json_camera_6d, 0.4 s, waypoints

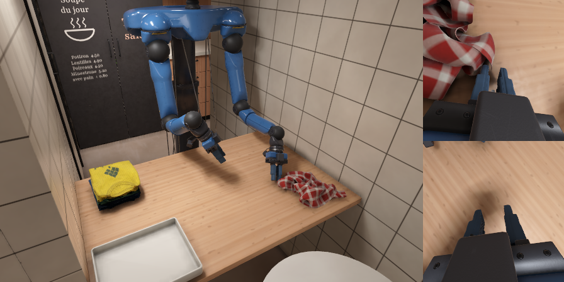R 47 73 1200, 56 72 41, 0 49 -87, 36. L 308 178 1266, -8 97 -23, -97 -13 -22, 18. Base. Camera 829, 1 -86 -52
{"right": {"position": [0.047, 0.073, 1.200], "rotation": [0.829, -0.485, -0.279, -0.003, 0.495, -0.869], "gripper": 0.036}, "left": {"position": [0.308, 0.178, 1.266], "rotation": [0.243, -0.207, -0.948, -0.967, -0.127, -0.220], "gripper": 0.018}, "base": [0.000, 0.000, 0.000]}

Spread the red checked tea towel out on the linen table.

{"right": {"position": [0.047, 0.073, 1.200], "rotation": [0.829, -0.485, -0.279, -0.003, 0.495, -0.869], "gripper": 0.036}, "left": {"position": [0.305, 0.182, 1.259], "rotation": [0.260, -0.209, -0.943, -0.963, -0.126, -0.238], "gripper": 0.018}, "base": [0.000, 0.000, 0.000]}
